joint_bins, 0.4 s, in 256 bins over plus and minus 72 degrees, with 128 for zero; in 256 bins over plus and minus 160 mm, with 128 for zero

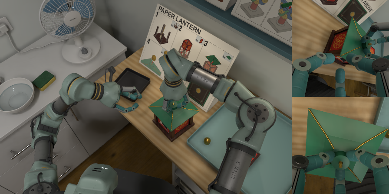R joints 108 19 -94 89 -110 113 -3, 508 -58 148, 0 0 -100, -82 -58 0, 23, tips 0 -19 145, 18 10 145, -16 9 145. L joints 57 34 -27 123 -136 108 -29, 490 84 167, 36 -68 -64, 28 -57 77, 24, tips 0 20 146, 17 -10 147, -17 -10 146. Torso joints 261. Base. Camera -32 -168 1033, 52 21 -83, 26 -96 -8

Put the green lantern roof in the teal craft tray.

137 126 128 121 132 135 119 14 128 128 128 128 128 128 128 128 129 128 128 128 128 128 128 128 44 128 128 128 128 128 128 128 128 128 128 128 128 128
